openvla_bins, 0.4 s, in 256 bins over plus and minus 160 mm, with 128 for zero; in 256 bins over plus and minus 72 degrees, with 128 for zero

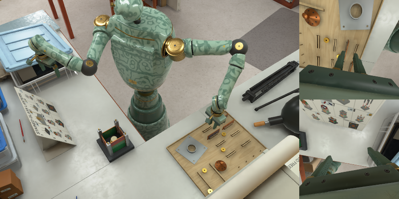R -585 -164 1476, 3 64 77, -87 -37 33, 110. L 363 147 1439, 2 63 77, -56 -63 53, 26. Base. Camera 2142, -2 -64 -77

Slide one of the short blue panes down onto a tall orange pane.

128 128 128 128 128 128 255 141 148 154 128 128 128 60 128 128 128
